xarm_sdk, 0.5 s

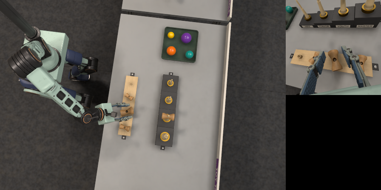R 500 -225 92, 63 24 -74, 35 -94 -1, 54. Base. Camera 609 -371 1499, -3 17 -98, 99 13 0
arm.set_servo_cartesian([499.6, -224.6, 91.5, -179.5, -42.7, 20.4])
arm.set_gripper_position(330)
base.move(0.0, 0.0, 0.0)

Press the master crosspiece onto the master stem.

arm.set_servo_cartesian([484.4, -223.8, 82.5, -179.3, -42.2, 22.4])
base.move(0.0, -0.1, 0.0)
